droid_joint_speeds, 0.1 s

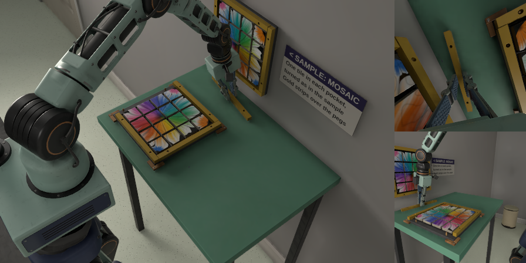R joints -18 64 -5 76 -4 28 -62, 666 149 28, 24 -3 -97, -96 14 -24, 15. Torso joints 438. Base. Camera -58 -628 1035, 39 53 -75, 80 -60 0

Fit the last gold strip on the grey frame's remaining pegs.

[0.00, 0.00, 0.00, 0.00, 0.00, 0.00, 0.00, 1.00, 0.000, 0.000, 0.000, 0.00]
